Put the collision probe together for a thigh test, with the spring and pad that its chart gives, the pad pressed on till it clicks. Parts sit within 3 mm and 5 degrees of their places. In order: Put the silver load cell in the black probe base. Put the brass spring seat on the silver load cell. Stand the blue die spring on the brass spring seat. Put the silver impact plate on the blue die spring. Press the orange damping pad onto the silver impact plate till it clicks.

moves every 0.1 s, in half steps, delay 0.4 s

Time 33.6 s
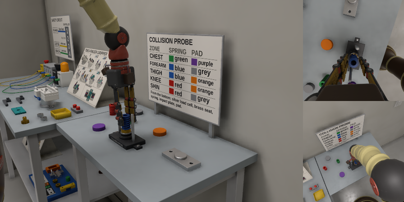C517 R473586477505600495437500422046e412433451

hold
hold
R498484498500500500523
R499468496
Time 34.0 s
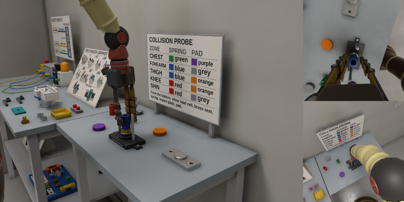C517 R473586477505600495437500422045e412432451

R505444493502504500500
R514428484502508500500
R539432463502510502500
R564450442502512502500
R583480429502512502500
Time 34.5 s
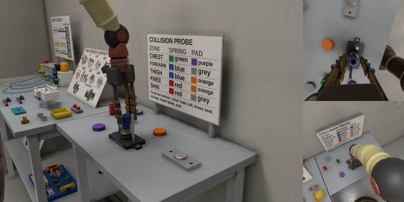C517 R473582477505600495437500423046e410429449

R585504425502512502500
R585518427502512502500
R583522427502512502500
R581524426502512500500
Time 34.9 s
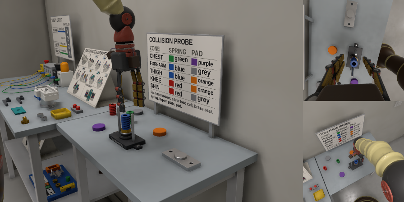C517 R483570469504600497431500428068e413427442

R579528428502512498500
R574538433502510498500
R564546442502510500500
R544554462500508500500
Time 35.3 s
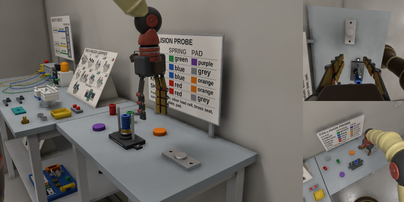C517 R502574453500600498425499434068e425436434

R523552479500506498500
R507538493
R498520498
R496508499
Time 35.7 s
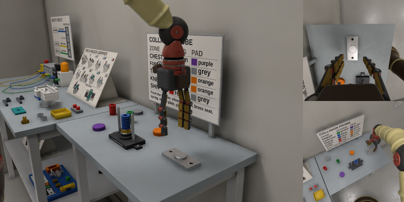C517 R518585440499600500419499441068e436449429

hold
hold
hold
hold
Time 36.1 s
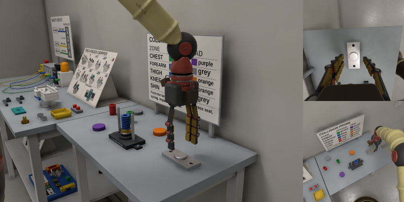C517 R519591439500600500419500442068e438453428

hold
R498496502
hold
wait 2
R496508499
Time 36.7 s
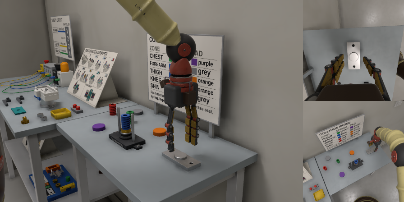C517 R519592439500600500419500442068e438453428

R496522499
R494540499
R496548499
R496542499
R498524498
